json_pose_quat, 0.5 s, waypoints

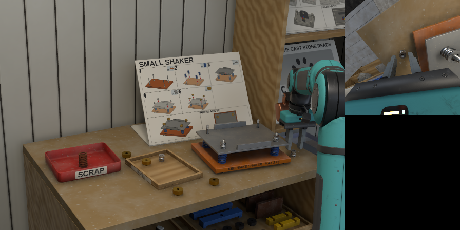R 521 -540 39, 0 0 -100, 49 87 0, 32. Camera -315 905 762, 65 -67 -36, -71 -71 3
{"arm": {"position": [0.521, -0.540, 0.039], "rotation": [0.001, -0.254, -0.967, -0.001], "gripper": 0.032}}

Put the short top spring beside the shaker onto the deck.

{"arm": {"position": [0.521, -0.539, 0.022], "rotation": [0.001, -0.252, -0.968, -0.001]}}
